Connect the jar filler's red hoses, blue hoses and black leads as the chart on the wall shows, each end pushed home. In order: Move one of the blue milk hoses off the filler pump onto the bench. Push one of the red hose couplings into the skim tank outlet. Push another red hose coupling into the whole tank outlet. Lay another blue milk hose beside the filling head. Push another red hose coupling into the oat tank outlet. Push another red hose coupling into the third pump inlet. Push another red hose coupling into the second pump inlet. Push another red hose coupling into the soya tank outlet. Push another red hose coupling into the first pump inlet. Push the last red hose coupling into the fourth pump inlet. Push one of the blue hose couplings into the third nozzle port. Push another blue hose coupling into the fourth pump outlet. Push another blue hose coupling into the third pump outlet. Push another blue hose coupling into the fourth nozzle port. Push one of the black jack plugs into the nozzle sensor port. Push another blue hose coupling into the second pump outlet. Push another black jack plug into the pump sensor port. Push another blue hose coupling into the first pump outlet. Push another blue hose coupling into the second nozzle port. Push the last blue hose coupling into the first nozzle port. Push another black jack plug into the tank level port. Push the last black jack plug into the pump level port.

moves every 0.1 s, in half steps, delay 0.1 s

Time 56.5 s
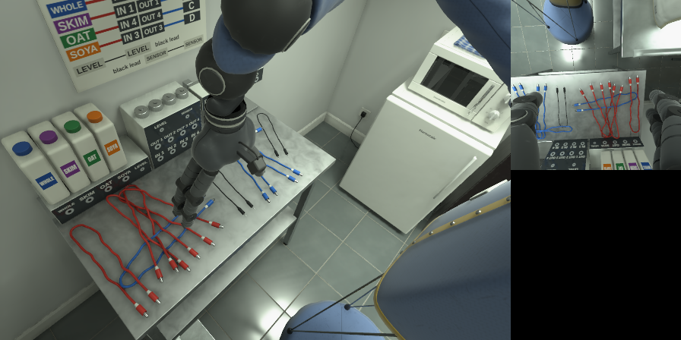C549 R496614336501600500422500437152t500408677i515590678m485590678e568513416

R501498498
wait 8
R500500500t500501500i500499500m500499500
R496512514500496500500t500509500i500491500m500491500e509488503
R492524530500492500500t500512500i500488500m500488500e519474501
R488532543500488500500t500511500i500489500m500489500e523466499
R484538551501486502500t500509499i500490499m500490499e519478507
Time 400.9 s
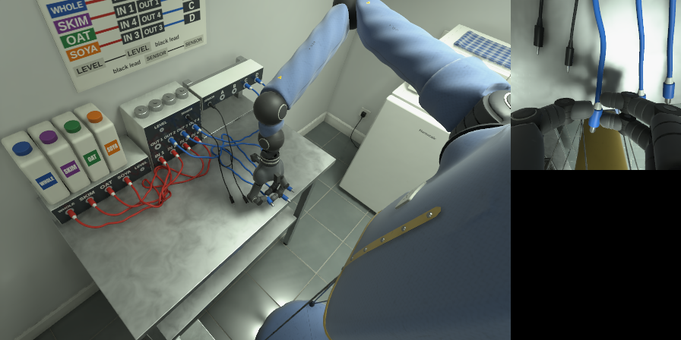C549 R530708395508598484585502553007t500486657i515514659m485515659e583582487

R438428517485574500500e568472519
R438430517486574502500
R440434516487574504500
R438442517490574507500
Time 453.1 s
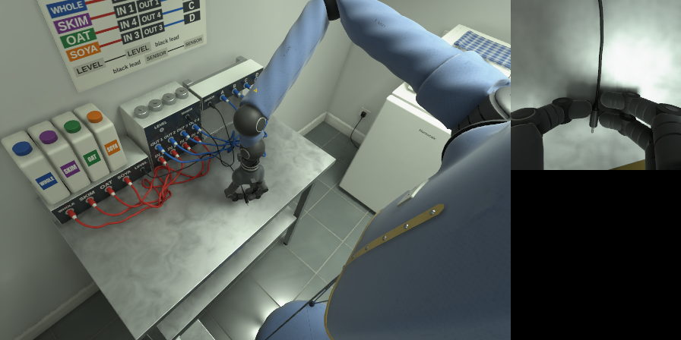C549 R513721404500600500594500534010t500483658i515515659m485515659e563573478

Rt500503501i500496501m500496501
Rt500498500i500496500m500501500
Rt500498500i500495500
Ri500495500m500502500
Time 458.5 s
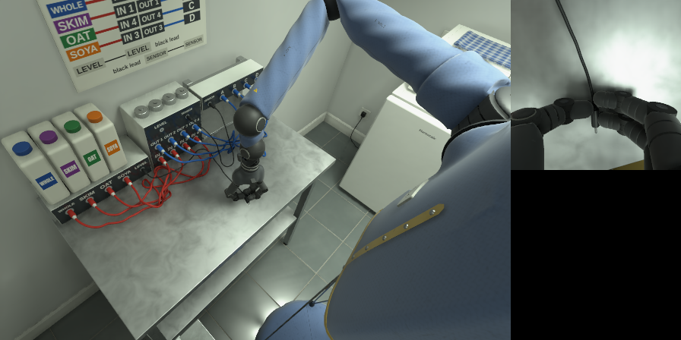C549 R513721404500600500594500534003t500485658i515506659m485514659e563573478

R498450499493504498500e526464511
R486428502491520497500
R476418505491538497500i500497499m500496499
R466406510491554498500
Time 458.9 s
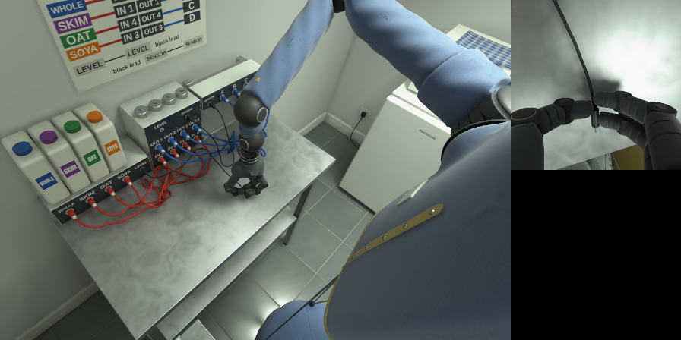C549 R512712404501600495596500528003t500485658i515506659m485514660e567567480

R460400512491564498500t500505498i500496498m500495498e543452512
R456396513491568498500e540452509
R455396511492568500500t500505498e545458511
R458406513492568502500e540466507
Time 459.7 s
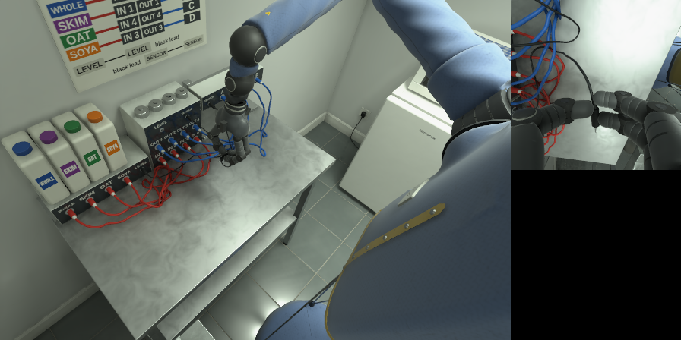C549 R493673411490599488576500434002t500485658i515506660m485514660e581549483

R449474511500568500500e479492492
R451484511502568499500e467498487
R451490511501570498500e460502485
R449492511501570498500e457502484
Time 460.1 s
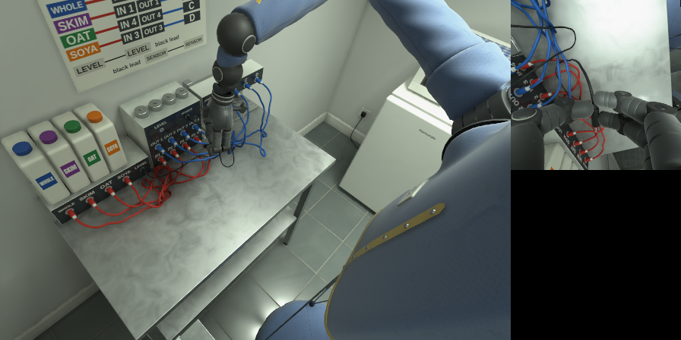C549 R482667414486599495532499405002t500485658i515506660m485514660e576547480

R447492512501568498500e452502479
R449492511501568498500e452506479
R449492511499570498500e453500477
R452494513499568498500e450476465
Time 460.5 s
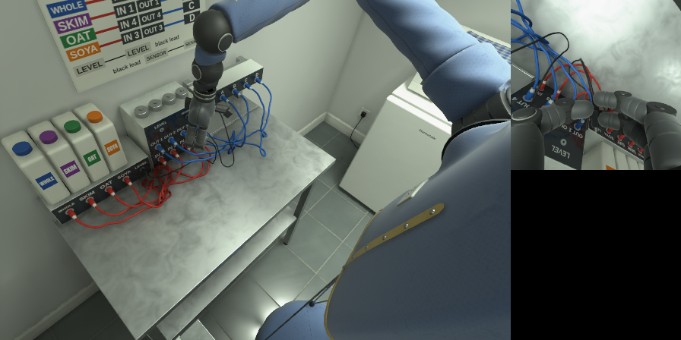C549 R471666418488599502479499402002t500485658i515506660m485514660e565547475

R450494513499568498500e449476463
R445502519499562498500e452506473
R445514527499550498500e456526480
R451528532498530499500e464532486
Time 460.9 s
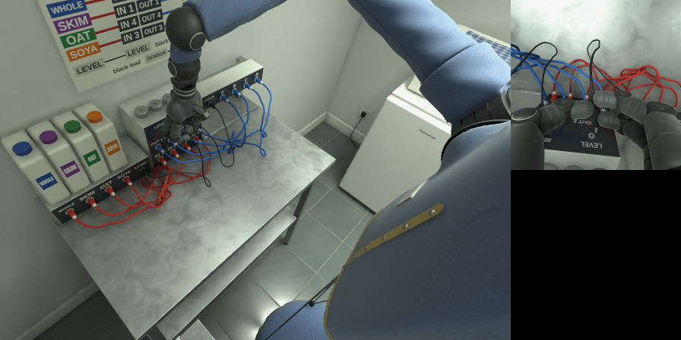C549 R459665422492599506434500425002t500485658i515506660m485514660e554544468

R461536531498512499500
R469532528
R475528522500500500500
R486514508
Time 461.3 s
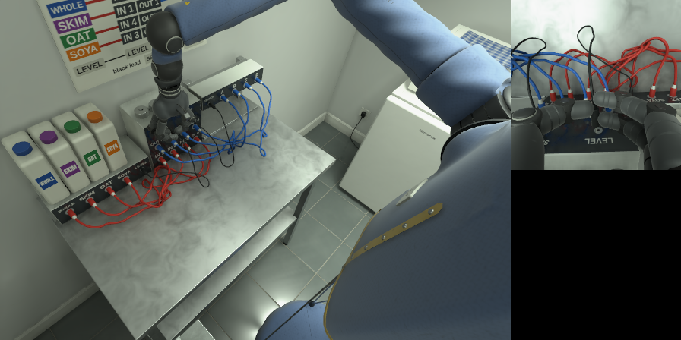C549 R450673429495600505423500436002t500485658i515506660m485514660e548551466

R496502499
Rt500504498i500497498
Rm500496498
hold
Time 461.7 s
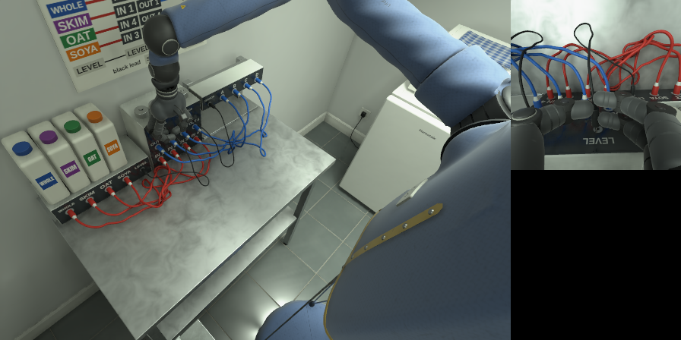C549 R448675431495600505424500436002t500485658i515506660m485514660e547552466

hold
R499498496
R498496494
hold
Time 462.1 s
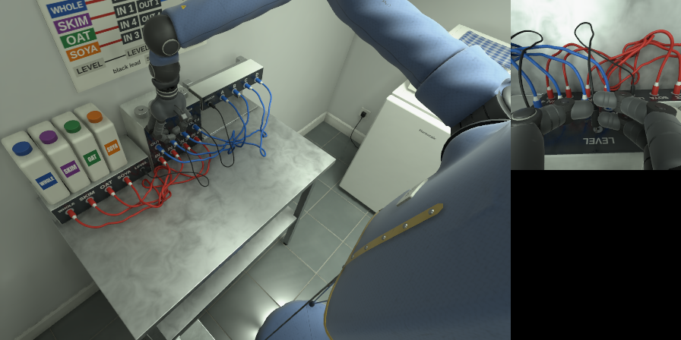C549 R448675431495600505424500436002t500485658i515506660m485514660e547552466

hold
hold
hold
hold
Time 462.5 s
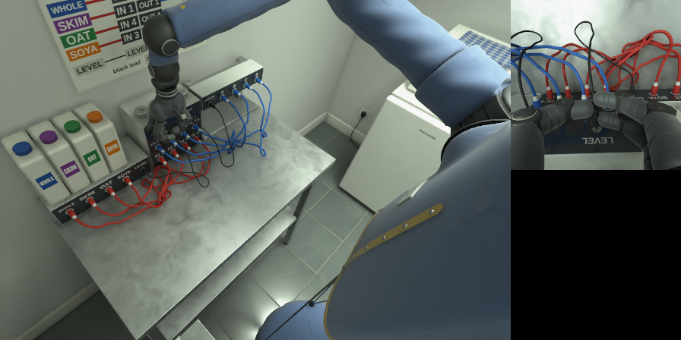C549 R448675431495600505424500436002t500485658i515506660m485514660e546552465

hold
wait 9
R498506501
R495514504499498498500
R493518504
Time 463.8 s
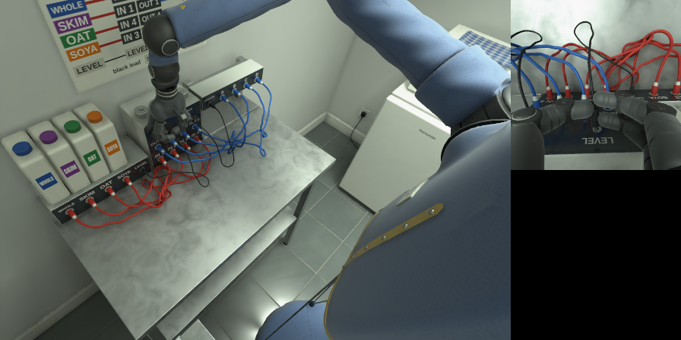C549 R447676431495600505424500436002t500485658i515506660m485514660e546553465

R492516502
R494510502500500500500
R496504501
R498502501
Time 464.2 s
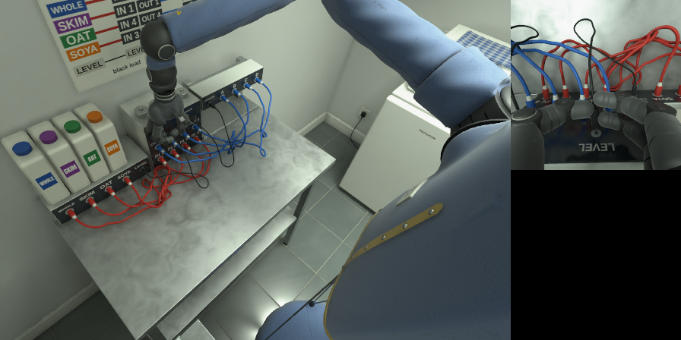C549 R446680432496600505424500435002t500485658i515506660m485514660e544555465

R498502501
R496500501
R494496502
R498496501
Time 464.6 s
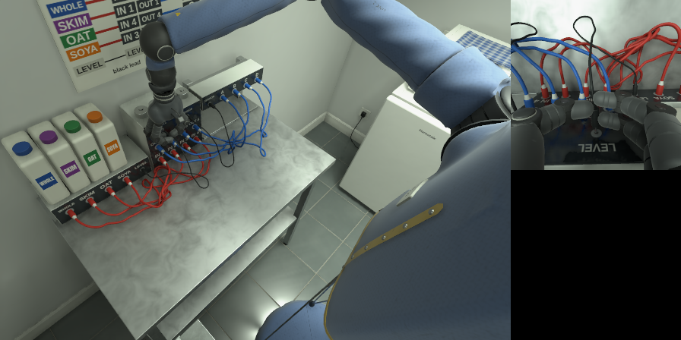C549 R445681433496600505424500435002t500485658i515506660m485514660e544556464

hold
Rt500503499i500498499
Rt500502499m500497499
R499498498t500503499
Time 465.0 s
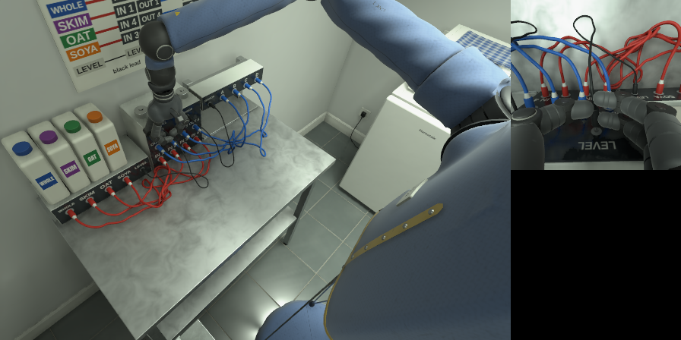C549 R445681433496600505424500435002t500485658i515506660m485514660e544556464

R496496501
R493496504
R489496505m500496498e492500494
R490496507e492500494
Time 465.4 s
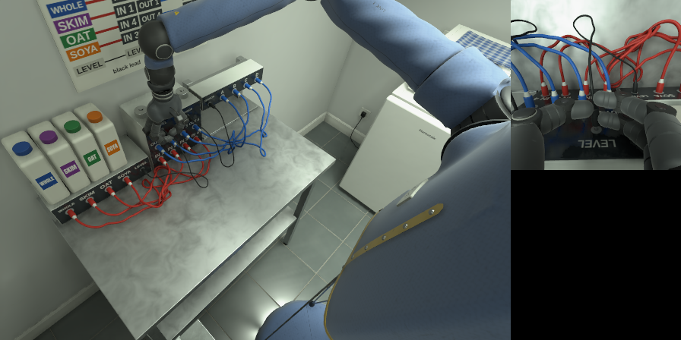C549 R444680434496600505424500435002t500485659i515506660m485514661e544556464

R488494508e492502494
R486496510
Ri500497498
Rt500504498i500496498
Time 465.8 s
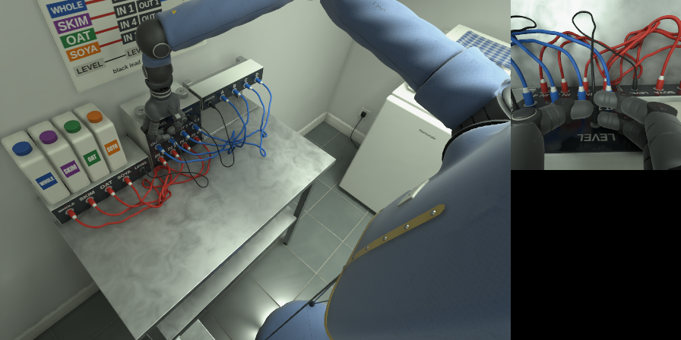C549 R442680435496600505424500435003t500485659i515507660m485513660e542556463

Rt500505498i500495498
Rt500505497m500496498
Rt500506497i500495497m500495498
hold
R498498501t500504498i500498498m500497499
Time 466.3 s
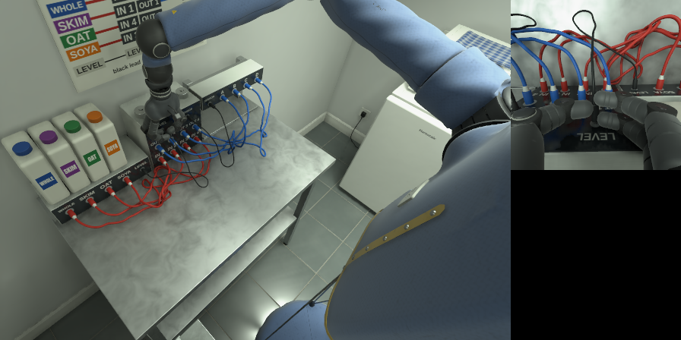C549 R442680435496600505425500434003t500485659i515507661m485513660e543556463

R499498498t500499499i500506499m500502499
R501498498t500495500i500511499m500506499
Rt500493501i500512500m500506500
Rt500494501m500506501
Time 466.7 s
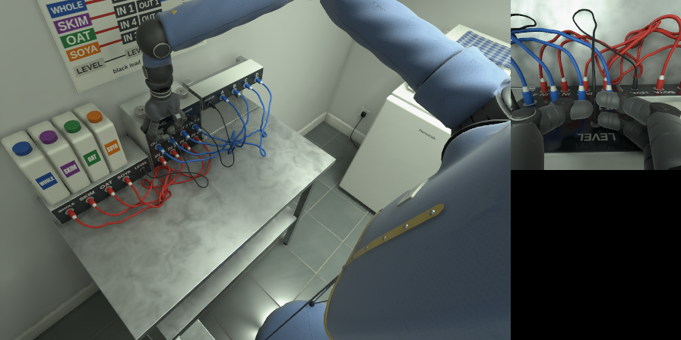C549 R442680436496600505425500434007t500484658i515511659m485515659e543556464

Rt500497500m500505501
R503496491498494499500m500505501
R509496487497488497500t500506500i500497500m500499501
R507496489497492497500t500507500i500495500m500496500
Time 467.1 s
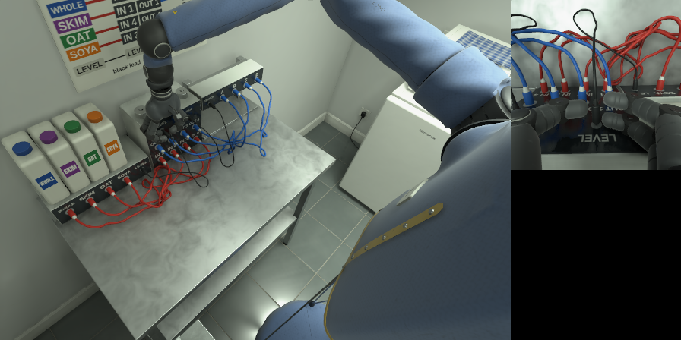C549 R443680435496600504426500433019t500478659i515520660m485520660e543556464

Rt500506500m500495500
Rt500504500i500495500m500495500
Rt500503500i500495500m500495500
Rt500503500i500495500m500495500
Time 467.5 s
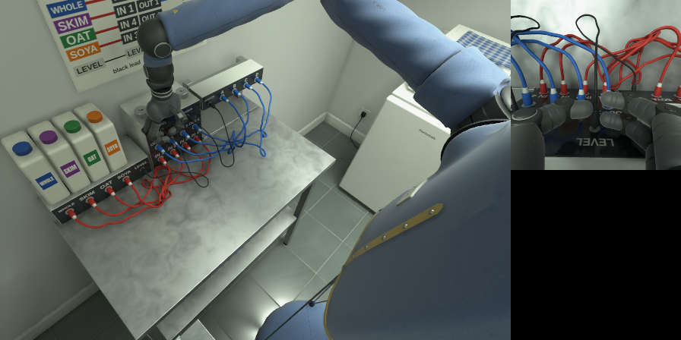C549 R444680434497600502428500430008t500485659i515515660m485516660e543555464

Rt500498500i500495500m500499500
Ri500495500
Rt500504497i500498498m500495497
Rt500504498i500500499m500496498
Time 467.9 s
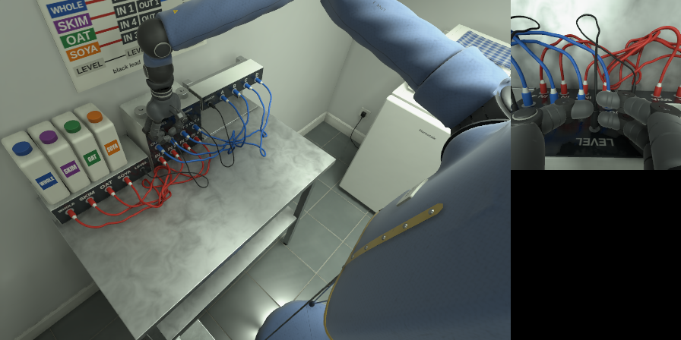C549 R444680434497600502428500430005t500485659i515509660m485514661e543555464

Ri500500499
Rt500503499
Rt500504498m500496498
R498498501i500498499
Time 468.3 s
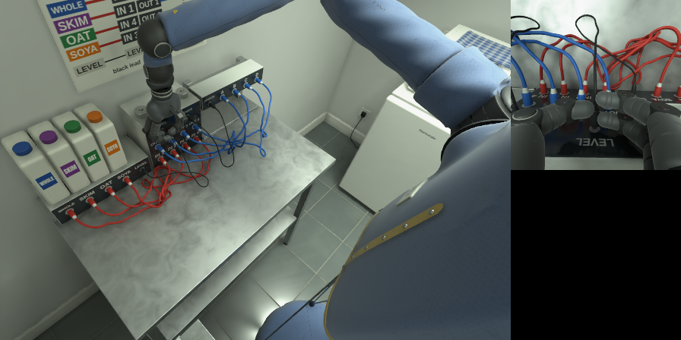C549 R444680434497600502428500430002t500486658i515509659m485513660e543556464

R495498504t500505498m500495498
R491496505
R490496507t500506497i500497499m500494498
R488498510i500497498
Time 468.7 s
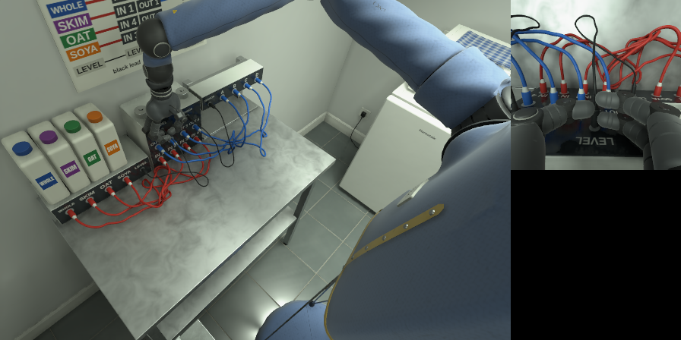C549 R443680434497600502428500430002t500487658i515509659m485513660e543556464

R488498510t500507496i500496498m500493497
R492498507
Rt500508496i500495498
Rt500508495i500495497m500492496
